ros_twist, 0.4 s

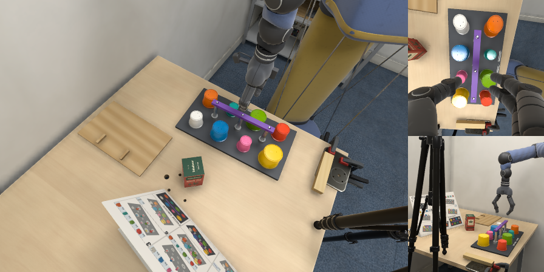R 345 -496 215, -2 2 -100, -89 45 2, 59, tips 0 -42 177, 15 40 178, -15 40 178. Base. Camera 831 -669 783, -49 4 -87, -4 100 7

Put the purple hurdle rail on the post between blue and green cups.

twist: {linear: {x: 0.002, y: -0.001, z: 0.024}, angular: {x: -0.01, y: -0.04, z: 0.00}}
gripper: {position: 0.060}
thumb: {thumb_x: 0.000, thumb_y: 0.000, thumb_z: 0.000}
index: {index_x: 0.000, index_y: 0.000, index_z: 0.000}
middle: {middle_x: 0.000, middle_y: 0.000, middle_z: 0.000}
cmd_vel: {linear: {x: 0.000, y: 0.000}, angular: {z: 0.000}}
